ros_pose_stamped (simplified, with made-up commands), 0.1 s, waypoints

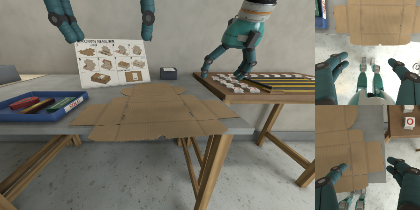R 575 -207 142, 40 1 -91, 2 -100 0, 95, tips 0 -58 146, 12 54 147, -12 54 147. L 408 75 242, 15 -1 -99, 4 -100 1, 94, tips 0 58 146, 12 -53 147, -12 -53 147. Base. Head 0 26. Camera 197 0 218, 90 0 -44, 0 -100 0
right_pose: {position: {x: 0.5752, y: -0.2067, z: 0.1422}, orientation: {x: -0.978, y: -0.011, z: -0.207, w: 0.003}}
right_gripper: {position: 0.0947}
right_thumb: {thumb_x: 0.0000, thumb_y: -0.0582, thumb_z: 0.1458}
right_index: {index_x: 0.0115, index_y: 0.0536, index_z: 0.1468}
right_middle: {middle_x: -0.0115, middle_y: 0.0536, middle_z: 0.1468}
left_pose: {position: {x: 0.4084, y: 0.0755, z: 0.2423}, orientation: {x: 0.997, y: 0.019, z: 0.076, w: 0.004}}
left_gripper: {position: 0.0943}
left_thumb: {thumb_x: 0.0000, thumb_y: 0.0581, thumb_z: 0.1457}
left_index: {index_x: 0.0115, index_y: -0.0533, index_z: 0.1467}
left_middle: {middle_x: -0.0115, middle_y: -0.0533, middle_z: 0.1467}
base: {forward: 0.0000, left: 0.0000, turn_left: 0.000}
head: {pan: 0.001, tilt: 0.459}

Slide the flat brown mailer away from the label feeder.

right_pose: {position: {x: 0.5865, y: -0.2034, z: 0.1349}, orientation: {x: -0.979, y: -0.003, z: -0.206, w: -0.002}}
right_gripper: {position: 0.0847}
right_thumb: {thumb_x: 0.0000, thumb_y: -0.0540, thumb_z: 0.1456}
right_index: {index_x: 0.0115, index_y: 0.0452, index_z: 0.1467}
right_middle: {middle_x: -0.0115, middle_y: 0.0452, middle_z: 0.1467}
left_pose: {position: {x: 0.4189, y: 0.0908, z: 0.2224}, orientation: {x: 0.995, y: 0.023, z: 0.100, w: 0.003}}
left_gripper: {position: 0.0841}
left_thumb: {thumb_x: 0.0000, thumb_y: 0.0538, thumb_z: 0.1455}
left_index: {index_x: 0.0115, index_y: -0.0445, index_z: 0.1466}
left_middle: {middle_x: -0.0115, middle_y: -0.0445, middle_z: 0.1466}
base: {forward: 0.0005, left: 0.0003, turn_left: 0.000}
head: {pan: -0.001, tilt: 0.459}
